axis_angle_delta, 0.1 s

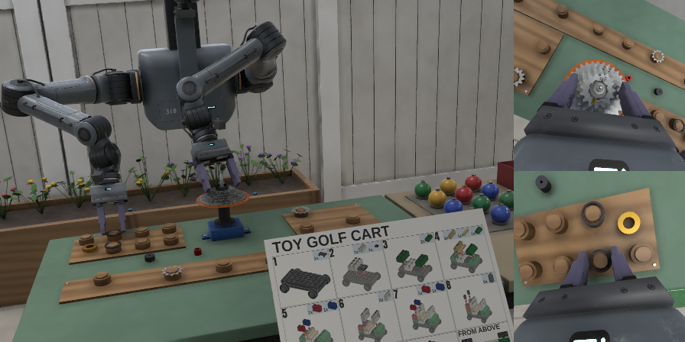R 522 -285 31, 48 0 -88, 0 -100 0, 42. L 590 15 143, 62 16 -76, 26 -97 0, 76. Base. Camera 1991 -170 581, -94 19 -28, 21 97 -6

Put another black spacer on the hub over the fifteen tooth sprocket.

right position: 0.0 0.0 0.2; gripper: 3.2
left position: 0.0 0.0 0.0
base: 0.0 0.0 0.0
